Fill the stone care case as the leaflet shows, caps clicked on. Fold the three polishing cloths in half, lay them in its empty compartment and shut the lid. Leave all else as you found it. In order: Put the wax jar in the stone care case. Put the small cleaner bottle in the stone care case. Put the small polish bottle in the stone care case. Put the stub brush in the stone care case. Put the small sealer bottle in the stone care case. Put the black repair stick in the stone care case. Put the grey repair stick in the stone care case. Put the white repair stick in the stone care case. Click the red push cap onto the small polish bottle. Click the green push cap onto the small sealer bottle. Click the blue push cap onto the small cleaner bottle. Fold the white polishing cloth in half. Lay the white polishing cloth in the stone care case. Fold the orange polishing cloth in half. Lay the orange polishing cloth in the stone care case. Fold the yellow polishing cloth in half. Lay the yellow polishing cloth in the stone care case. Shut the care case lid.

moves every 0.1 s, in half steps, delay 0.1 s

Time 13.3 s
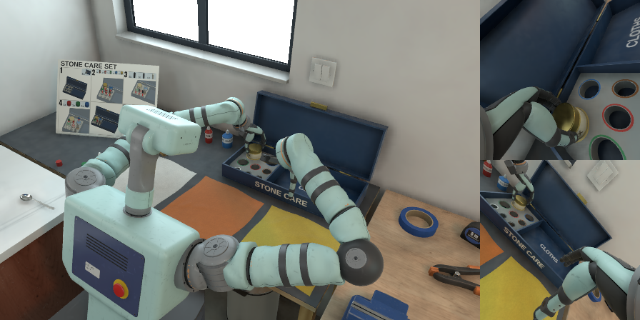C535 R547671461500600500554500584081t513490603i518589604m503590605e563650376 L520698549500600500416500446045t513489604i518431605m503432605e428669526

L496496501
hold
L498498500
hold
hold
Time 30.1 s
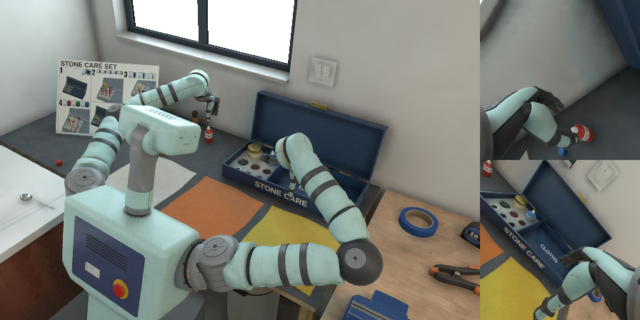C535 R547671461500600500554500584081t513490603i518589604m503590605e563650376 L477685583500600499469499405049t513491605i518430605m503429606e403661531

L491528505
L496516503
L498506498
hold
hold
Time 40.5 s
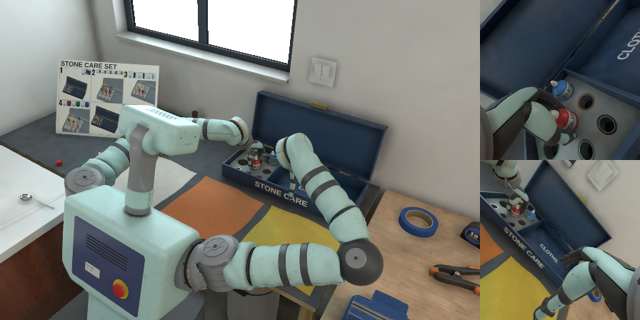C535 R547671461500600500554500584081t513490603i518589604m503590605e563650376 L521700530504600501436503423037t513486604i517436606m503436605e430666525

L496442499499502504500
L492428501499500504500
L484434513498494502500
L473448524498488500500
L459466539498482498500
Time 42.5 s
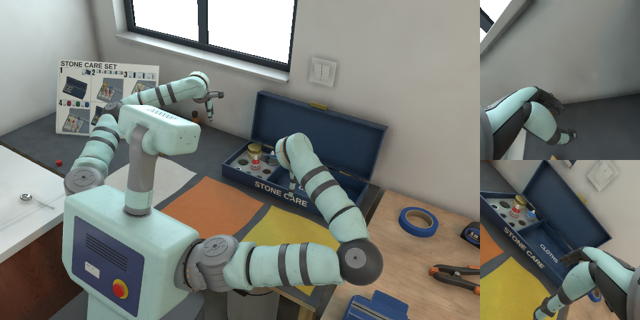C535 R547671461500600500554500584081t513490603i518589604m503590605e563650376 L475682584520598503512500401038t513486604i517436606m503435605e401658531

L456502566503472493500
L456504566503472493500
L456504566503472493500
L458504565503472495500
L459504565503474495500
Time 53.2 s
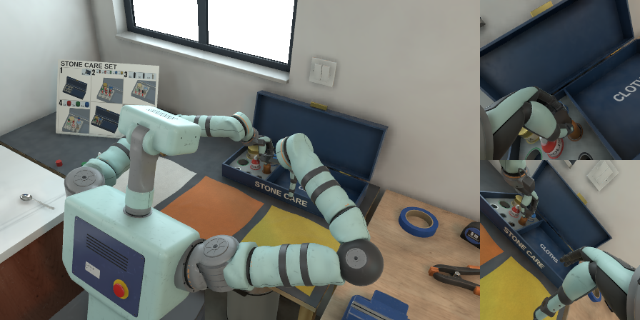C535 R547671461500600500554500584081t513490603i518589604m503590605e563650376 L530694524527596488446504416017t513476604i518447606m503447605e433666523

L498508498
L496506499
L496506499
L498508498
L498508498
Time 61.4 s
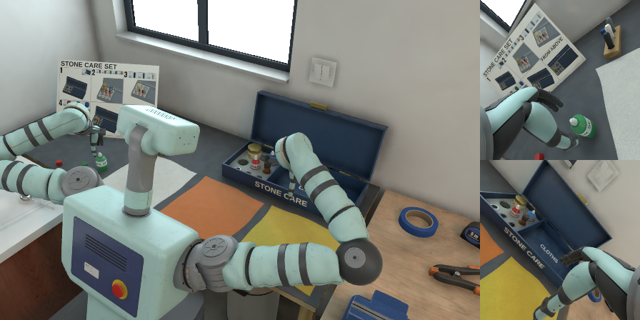C535 R547671461500600500554500584081t513490603i518589604m503590605e563650376 L381691532500600500505500400055t512494605i518426606m504426605e322668468

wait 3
R500496498
R500494498
R497492496
R497490496e500492500 Le498490502
R500490498e498488500
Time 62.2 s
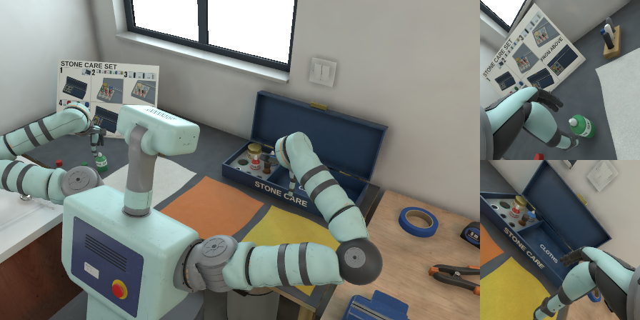C535 R547670461500600500554500584081t513490603i518589604m503590605e563649376 L381691532500600500505500400055t512494605i518426606m504426605e322667468

R500492498e500492500
R500494498e500496502
Re500494500 Le499482496
R500496498 Le500464486
Le503450479
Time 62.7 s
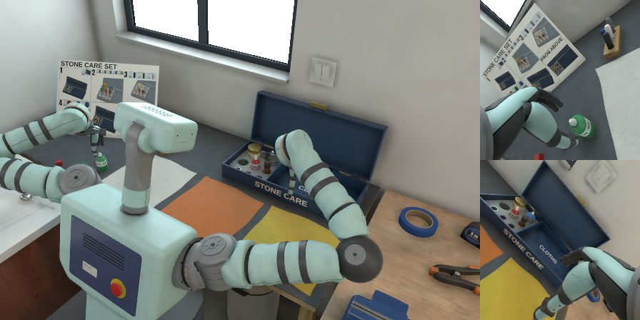C535 R547669461500600500554500584081t513490603i518589604m503590605e562647376 L381691532500600500505500400055t512494605i518426606m504426605e322662466

R500496498 L497496496
hold
hold
hold
R497490496 L499490496e504460489
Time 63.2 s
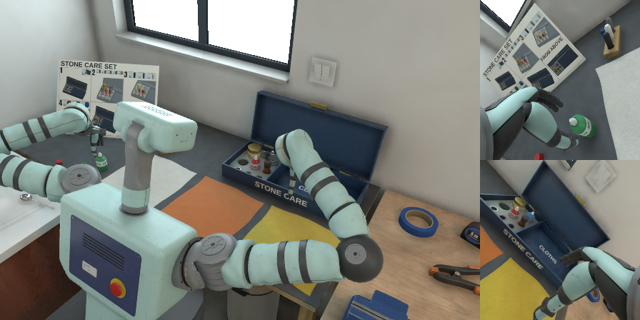C535 R547669461500600500554500584081t513490603i518589604m503590605e563647376 L381691532500600500505500400055t512494605i518426606m504426605e322659464

R497474494502500500500e500484500 L497474494502500500500e512408472
R499458492e498470498 L497458494e517376469
R497448492e496462501 L497448494e521372477
R497442494e497458505 L499442496e524380482
R500452500e496460503 L500452498e517402491
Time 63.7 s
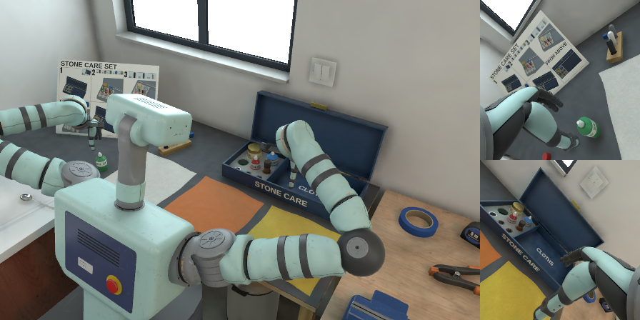C535 R546659460500600501554499584081t513490603i518589604m503590605e562639375 L381681531500600501505501400055t512494605i518426606m504426605e327628456

R500462500e496460499 L500462500e510422500
R500460500e496460499 L500462500e510426500
R500462500e496460499 L498462500e510430502
R498464498e496460499 L498460498e510430502
R500460500e496460501 L500460498e515426504
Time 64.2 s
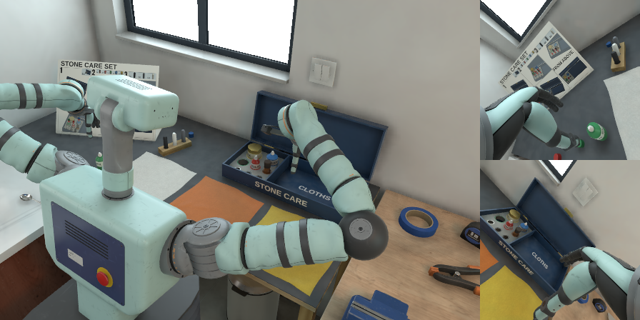C535 R546648460500600501554500584081t513490603i518589604m503590605e560627375 L381670531500600501505501400055t512494605i518426606m504426605e330607456

R502466502e496460499 L502466500e517426507
R502482502e496468499 L500478502500500500500e520436511
R500496500500500500500 L500492502e519460507
R500500500 Le512484502
L500498498
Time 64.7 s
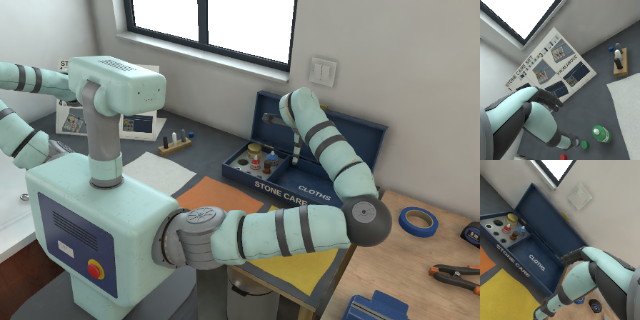C535 R547643461500600500554500584081t513490603i518589604m503590605e560621374 L381665532500600500505500400055t512494605i518426606m504426605e335593457

L500496498500500500500
hold
L497500496
L497514496500502500500e488518512
L498532498500504500500e479528523
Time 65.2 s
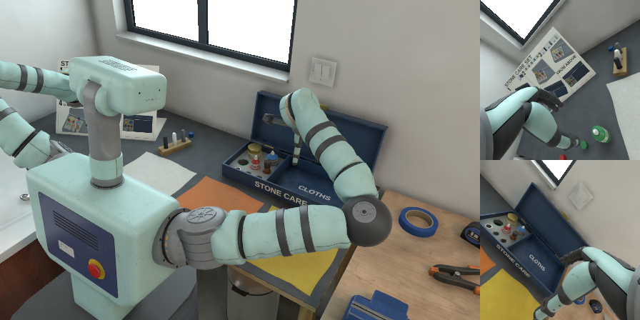C535 R547643461500600500554500584081t513490603i518589604m503590605e560621374 L381666532500600500505500400055t512494605i518426606m504426605e334595458

L498552502500508500500e485526531
L500564502500508500500e490524538
L500570500500508500500t501495500i500503500m500502500e490526542
L500566498500508498500t501500500i499500500m500501500e490528542
L500558498500508500500t500501500e491528536
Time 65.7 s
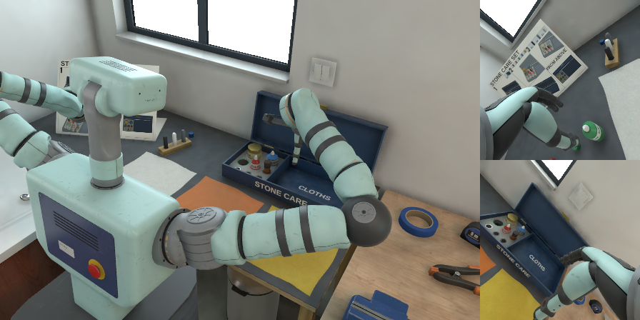C535 R547643461500600500554500584081t513490603i518589604m503590605e559621374 L381683532500600499497499400053t513493605i518428606m504427605e330602468

L500546498502508500500t500502500i500499500e495524531
L500532498e497518523
L498518498500502500500
L498508498
hold
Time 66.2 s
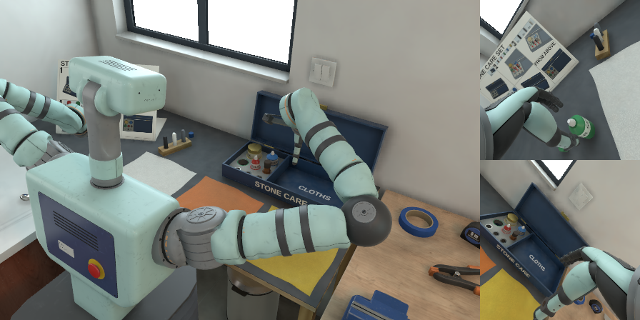C535 R547643461500600500554500584081t513490603i518589604m503590605e559621374 L381693532500600499493500400054t513494605i518427606m504427605e330607473

hold
L500504498
L500512500t500498500i500501500m500501500
L500522500t500492500i500505500m500503500
L502530500t500499500i500501500m500501500
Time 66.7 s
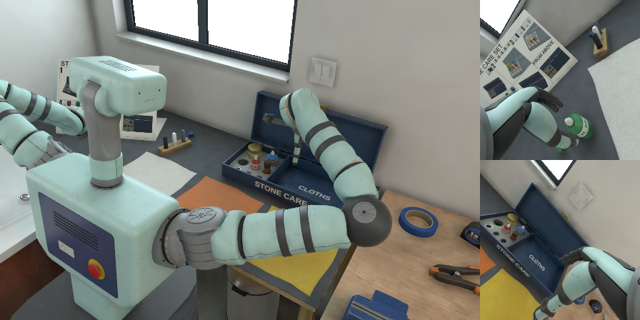C535 R547643461500600500554500584081t513490603i518589604m503590605e559621374 L381696533500600500493500400053t513493605i518427606m504428605e329609476

L502530500
L500524500
L500516498502500502500
L500508498
L500502498
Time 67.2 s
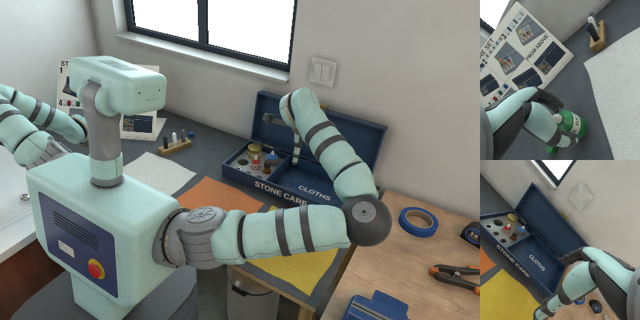C535 R547643461500600500554500584081t513490603i518589604m503590605e559621374 L382703533500600500493500400051t513492605i518428606m504429605e329613481

hold
hold
Lt500496500i500504500m500505501
hold
Li500504500m500505500
Lt500496500i500505500m500506500
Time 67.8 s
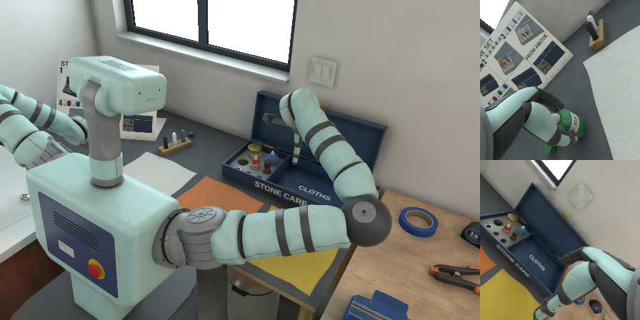C535 R547643461500600500554500584081t513490603i518589604m503590605e559621374 L382703533500600500493500400044t513489605i518432606m504433606e329613481

Lt500496500i500505500m500506500
Lt500496500i500505500m500505500
L500498498t500496500i500506500m500506500
Lt500501500i500506500m500506500
Li500506500m500506500
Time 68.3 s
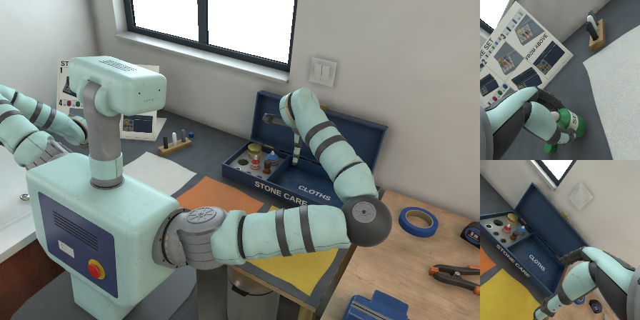C535 R547643461500600500554500584081t513490603i518589604m503590605e559621374 L382704533500600500493500400033t513486605i518440606m504441606e329613481

Li500506500m500501500
Li500506500
Lt500497499i500502499m500502499
Lt501489498i500505498m500505498
Lt501482497i500508497m500506498
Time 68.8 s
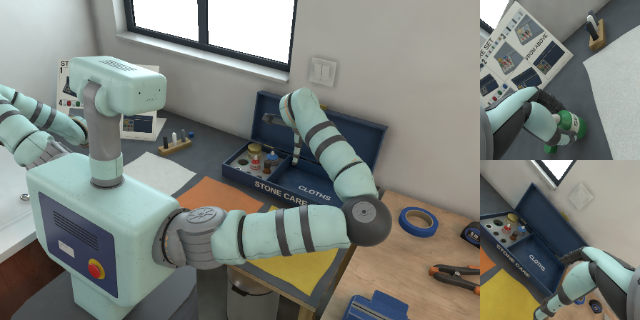C535 R547643461500600500554500584081t513490603i518589604m503590605e559621374 L382704533500600500493500400031t513487604i518444605m504444605e329613481

Lt501480497i499511497m500506498
Lt501485498i499509498
hold
hold
hold
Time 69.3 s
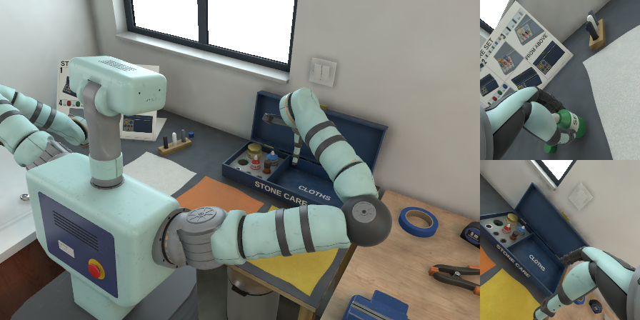C535 R547643461500600500554500584081t513490603i518589604m503590605e559621374 L382704533500600500493500400029t513486605i518444606m503444605e329614481

hold
L500478500
L502456502
L507436503500502498500
L509422505
L519426505500502500500t500485497i500510497
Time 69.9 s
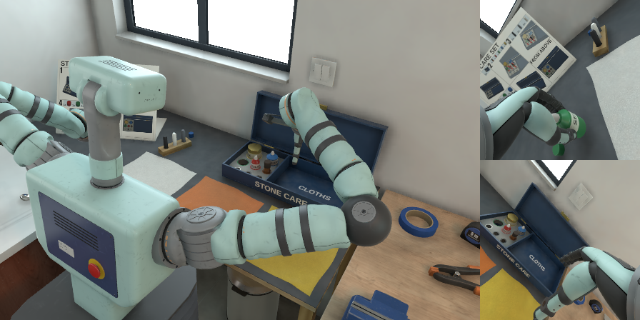C535 R547643461500600500554500584081t513490603i518589604m503590605e559621374 L383693534500600500492500400029t513486605i518444606m503444605e330607474

L535440507500506500500
L554462508498510500500t500486497i500509497
L570480509500514500500
L579490512500516498500t501485497
L582492509500518498500t501483497i499510497
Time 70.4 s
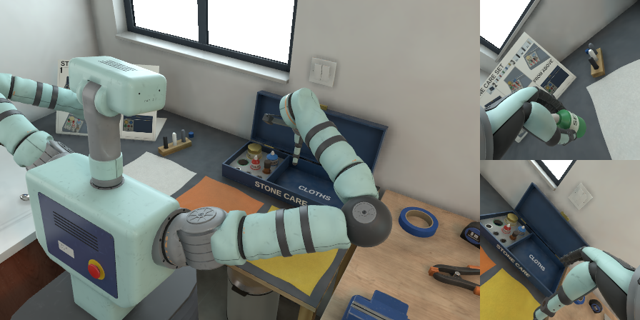C535 R547643461500600500554500584081t513490603i518589604m503590605e559621374 L397682537500600500483500401029t512486604i518444605m503445605e330614484

L582492507502518500500t501481496i499511497m500507498
L584492507502516500500t501480496i499512497
L584492509500516498500t501486498i499508498m500505499e546580576
L584494509500518498500e559564568
L586494507502518500500t501484497i499510497m501506498e564552561
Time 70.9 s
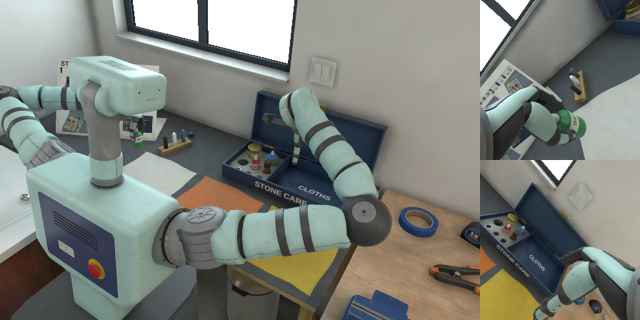C535 R547643461500600500554500584081t513490603i518589604m503590605e559621374 L420681540500600499467499405029t512486604i518444605m503445606e341636505

L584492509502516500500t501482496i500511496e567548554
L582492509502516498500t502480496i500512496m501507497
L582494507502516498500
L582492506502516500500
L580494506502518500500
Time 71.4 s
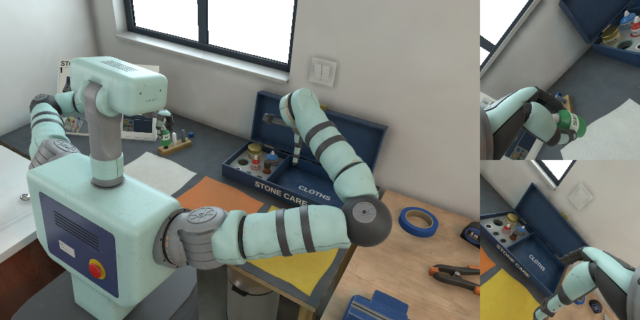C535 R547643461500600500554500584081t513490603i518589604m503590605e559621374 L444680543500600499453499412029t513486604i518445605m504445605e361646517

L575496502502522498500
L568496497500528498500
L564498492500530498500
L559500491502532498500
L559500491502532498500
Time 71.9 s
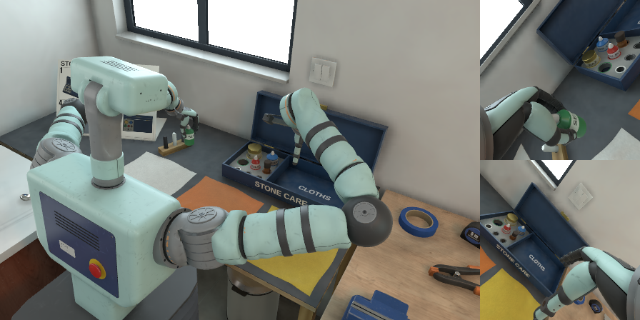C535 R547643461500600500554500584081t513490603i518589604m503590605e559621374 L465680543499600499432499426029t513486604i518445605m504445605e377652521

L559498491502532498500
L559500489502532498500
L559500491500532498500
L559498491500532498500
L559498489500532498500
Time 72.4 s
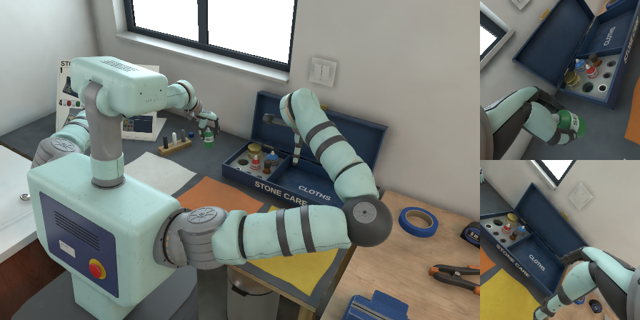C535 R547643461500600500554500584081t513490603i518589604m503590605e559621374 L482680540499600499413499451029t513486604i518445605m504445605e392655522

L557498491502530498500
L557500491502530498500
L559500491502532498500
L559500491500532498500
L555504491500530498500
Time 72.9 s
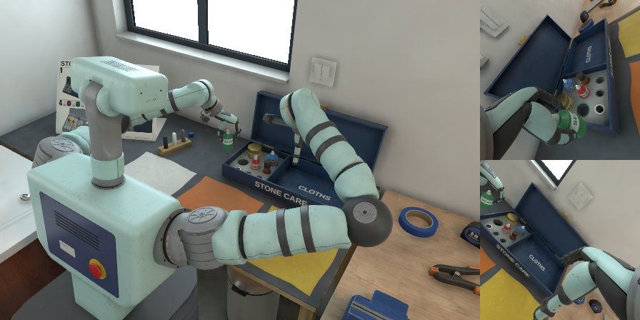C535 R547643461500600500554500584081t513490603i518589604m503590605e559621374 L500681538499600500402499480029t513486604i518445605m504445605e410656519

L547514493502526498500
L532530495502516498500
R496496499 L514540500
L504536501
L500526500t502483497i499510498m500506498
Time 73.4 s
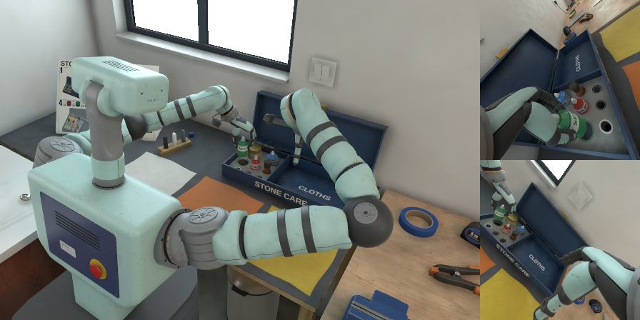C535 R547643461500600501554500584081t513490603i518589604m503590605e559621374 L510689536500600500400500496029t513486604i518445605m504445605e419660515

L496512499t501486498i499508498m500505498
L496500499
hold
hold
hold
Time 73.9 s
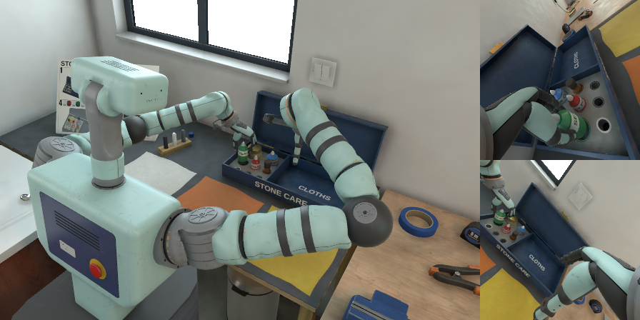C535 R547643461500600501554500584081t513490603i518589604m503590605e559621374 L510692536500600500400500496029t513487605i518445605m504445605e419661515

hold
L496496499
L494496499
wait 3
L498500500
L498504500
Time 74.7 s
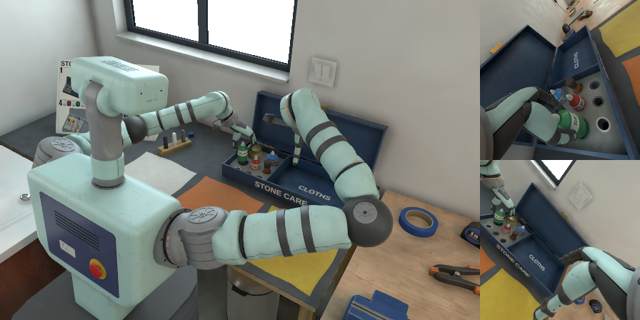C535 R547643461500600501554500584081t513490603i518589604m503590605e559621374 L510692537500600500400500496029t513487605i518445605m504445605e418661515

L498506500502500498500
L498506502
L498506502502500498500
L498508500
L496508499
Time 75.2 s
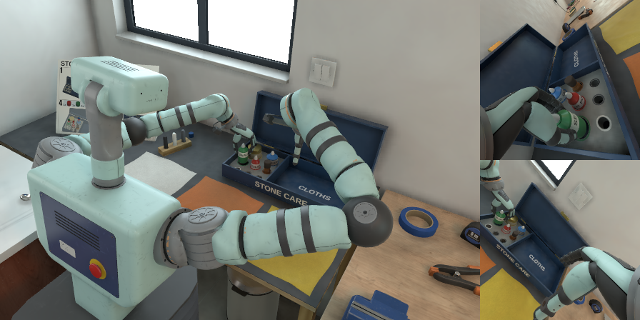C535 R547643461500600501554500584081t513490603i518589604m503590605e559621374 L510694537502600501400502496029t513487605i518445605m504445605e418663514

L495508497
L498506498
L498506498
L496508499
L496508499
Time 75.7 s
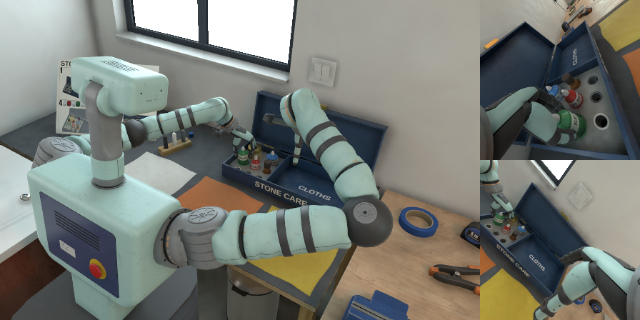C535 R547643461500600501554500584081t513490603i518589604m503590605e559621374 L510697537502600501400502496029t513487605i518445605m504445605e418665514

L498508498
L498508498
L498506498
L496506499
L496508499
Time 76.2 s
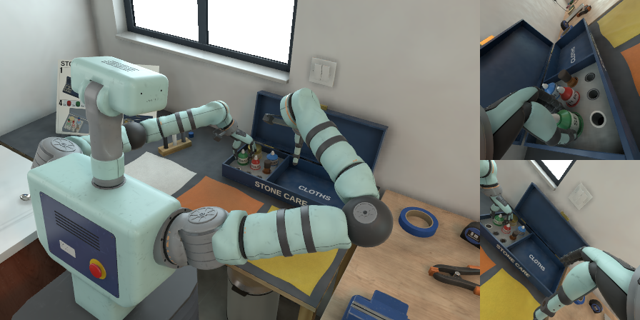C535 R547643461500600501554500584081t513490603i518589604m503590605e559621374 L510700537502600501400502496029t513487605i518445605m504445605e418666514

L498506498
L498502498t499485497
Lt500483497i500509497
Lt500481496i500510497m500506498
Lt501479495i499511496
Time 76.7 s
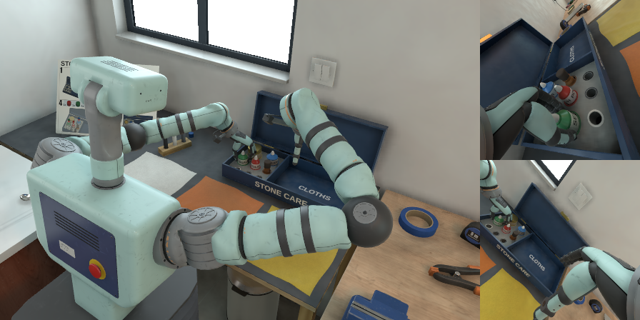C535 R547643461500600501554500584081t513490603i518589604m503590605e559621374 L510702537502600501400502496029t512486604i518445605m504445605e418667513

L498498500
Lt501480496
hold
hold
L498496498
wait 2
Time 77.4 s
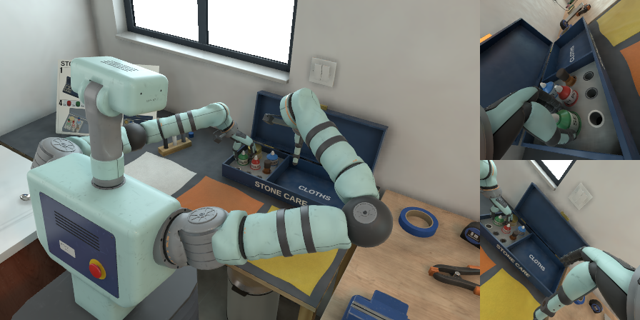C535 R547643461500600501554500584081t513490603i518589604m503590605e559621374 L510702537502600501400502496029t512486604i517444605m503445605e418667513

hold
Lt501481496i500511497m501507497
Lt500491499i500505499m500503499
Lt500501500i499500500m499500500
Li500499500m500499500
Lt500501500i500498500m500498500
Lt500501500i500498500m500497500
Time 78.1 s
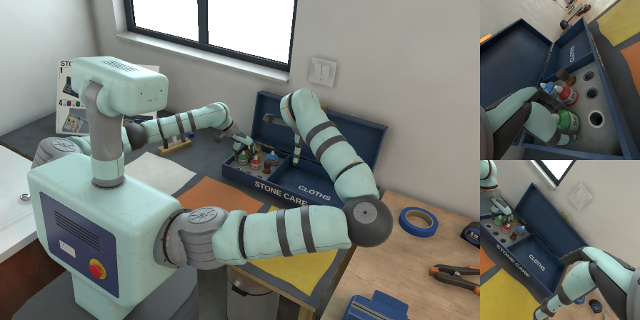C535 R547643461500600501554500584081t513490603i518589604m503590605e559621374 L510701537502600501400502496033t512488605i517443605m503443605e418667513

Lt500503500i500497500m500496500
Lt500505500i500492500m500491500
Lt500502500
Lt500499500
Lt500497500
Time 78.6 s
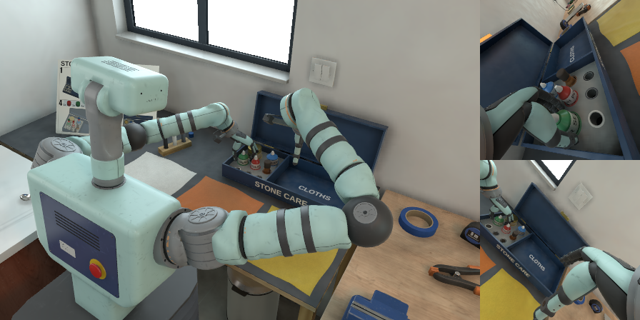C535 R547643461500600501554500584081t513490603i518589604m503590605e559621374 L510702537502600501400502496044t512491605i517434605m503434605e418667513

hold
Li500499500
Lt500499500
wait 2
L496488499
L496472499
L494452499
L494432499
